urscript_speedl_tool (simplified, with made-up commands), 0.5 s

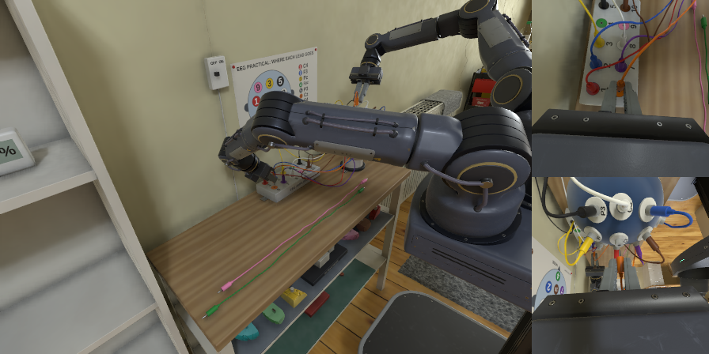R 327 290 1039, -40 75 -53, 79 0 -61, 11. L -25 494 840, 49 75 45, 68 0 -73, 11. Base. Camera 577, -5 50 86, 100 9 0

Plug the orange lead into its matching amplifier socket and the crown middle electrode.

right: speedl(in_tool([0.013, 0.001, 0.013, 0.00, 0.00, -0.02]), a=5)
right: rq_move(255)
left: speedl(in_tool([-0.015, 0.000, 0.014, 0.00, 0.01, 0.00]), a=5)
left: rq_move(254)
set_base([0.000, 0.000, 0.000])
